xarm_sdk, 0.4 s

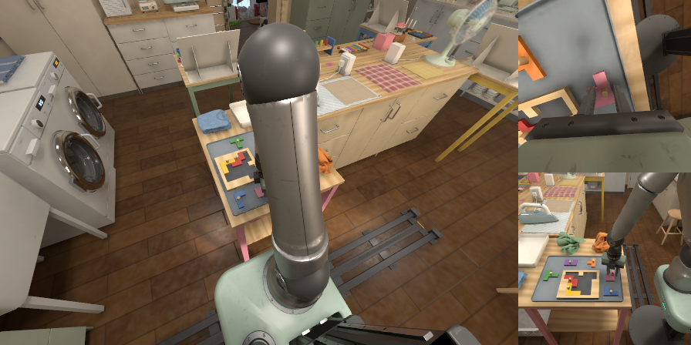R 362 -70 30, 0 0 -100, -97 26 0, 32. Camera 1 120 683, 55 -25 -80, -41 -91 0
arm.set_servo_cartesian([362.2, -70.0, 30.0, 179.9, -0.2, -104.9])
arm.set_gripper_position(251)

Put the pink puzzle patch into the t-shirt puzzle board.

arm.set_servo_cartesian([362.2, -70.1, 30.3, 179.9, 0.3, -104.9])
arm.set_gripper_position(4)
